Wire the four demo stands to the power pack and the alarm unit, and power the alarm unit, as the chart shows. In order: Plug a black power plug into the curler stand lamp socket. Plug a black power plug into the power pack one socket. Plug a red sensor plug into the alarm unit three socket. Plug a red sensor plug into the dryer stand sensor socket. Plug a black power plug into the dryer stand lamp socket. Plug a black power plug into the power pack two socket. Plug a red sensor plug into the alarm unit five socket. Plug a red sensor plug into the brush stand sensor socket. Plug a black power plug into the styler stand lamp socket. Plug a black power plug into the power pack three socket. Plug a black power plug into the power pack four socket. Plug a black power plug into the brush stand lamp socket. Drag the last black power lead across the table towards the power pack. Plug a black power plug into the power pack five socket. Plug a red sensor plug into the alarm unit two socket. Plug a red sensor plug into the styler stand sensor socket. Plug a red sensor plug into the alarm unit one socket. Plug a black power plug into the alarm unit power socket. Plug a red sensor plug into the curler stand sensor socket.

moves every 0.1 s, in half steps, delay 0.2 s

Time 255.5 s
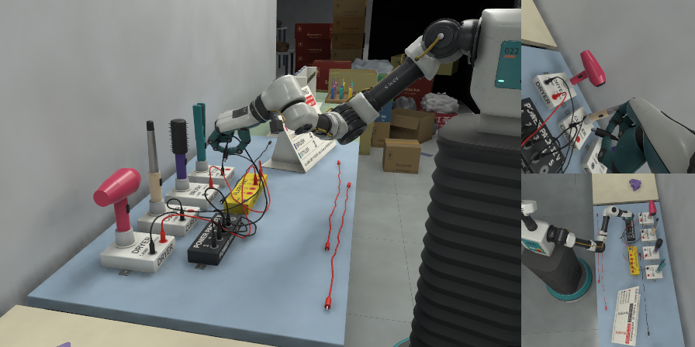C520 R476580524473588540404477486001t518534606i519555608m506545563r490543556l478542551e562569565

R454512592532484503500t501507497i501493496
R458520590530484503500t501509496i501492495
R460528590530486503500t500507497i501493496
R462540589530486503500
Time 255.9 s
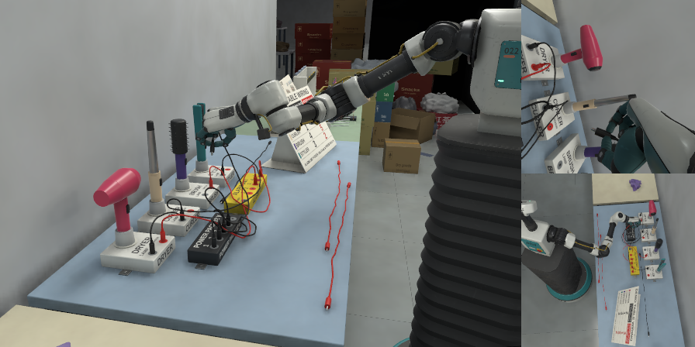C520 R465582543467576556406481471001t519534606i519556608m506545563r490543556l478542551e559556583

R466550584527486502500
R471560577527488502500t501508496i502492496
R476568571527488502500t501510495i502491495
R484582562527488502500t501511495i502490494
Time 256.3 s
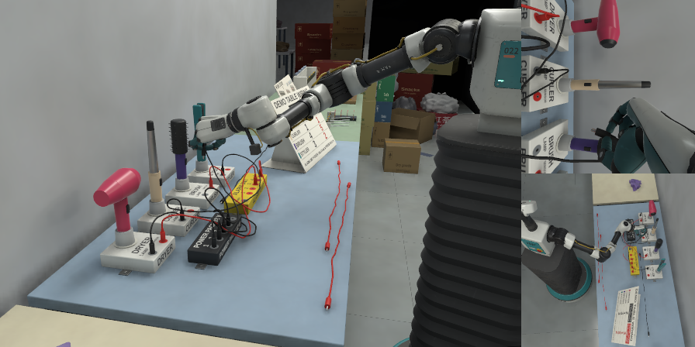C520 R458591560461565565409486460001t518534606i519555608m506545563r490543556l478542551e560551590

R491590552524488502500t502513493i502488492
R499592536521488501500t502514492i503487491
R506586521517490502500t502516492i503486491
R509570506512494503500
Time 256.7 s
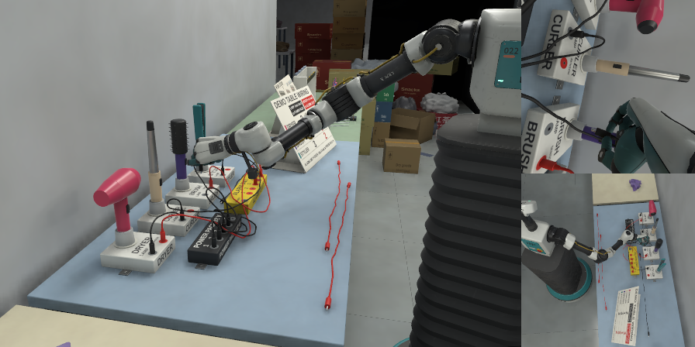C520 R454610574454551573414495450001t518534606i519555608m506545563r490543556l478542551e566564585

R509550498506496501500t502514493i503487492
R505526496503498500500t501509496i502491495
Rt501507497i502493496
R503498500
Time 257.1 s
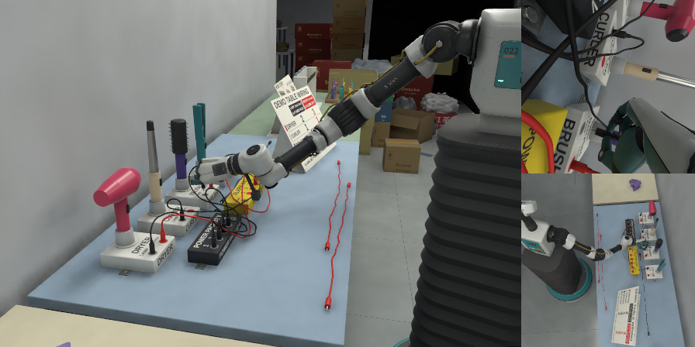C520 R455622575452546574415497447000t518535606i519556608m506545563r490543556l478542551e569570579

hold
hold
R503496498
R505498496
R508502497t501508496i500492495
